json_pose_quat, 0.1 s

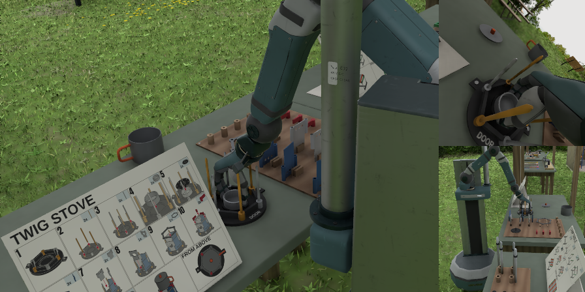R 136 518 25, -1 -7 -100, 18 98 -7, 48, tips 16 13 125, 22 76 125, 4 76 125. Base. Camera -689 -88 737, 69 53 -49, 56 -82 -10
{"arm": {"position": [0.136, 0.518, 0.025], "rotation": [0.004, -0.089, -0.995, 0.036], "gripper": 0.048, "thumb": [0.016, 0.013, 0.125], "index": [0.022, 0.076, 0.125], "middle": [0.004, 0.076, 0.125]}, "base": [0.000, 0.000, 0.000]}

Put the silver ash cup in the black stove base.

{"arm": {"position": [0.135, 0.518, 0.021], "rotation": [0.005, -0.089, -0.995, 0.043], "gripper": 0.035, "thumb": [0.016, 0.012, 0.125], "index": [0.022, 0.077, 0.125], "middle": [0.004, 0.077, 0.125]}}
